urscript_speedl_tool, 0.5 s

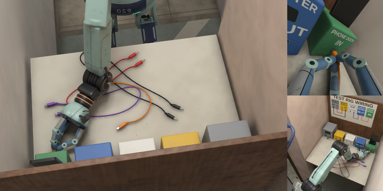R -280 1289 465, -49 23 -84, -87 -18 46, 3, tips 0 -6 145, 10 4 147, -10 4 146. Base. Camera 1328, -1 90 45, 100 1 0

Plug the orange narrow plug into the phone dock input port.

speedl(in_tool([0.003, -0.004, 0.005, 0.00, 0.00, 0.00]), a=5)
rq_move(255)
set_thumb([0.000, 0.000, 0.000])
set_index([0.000, 0.000, 0.000])
set_middle([0.000, 0.000, 0.000])
set_base([0.000, 0.000, 0.000])
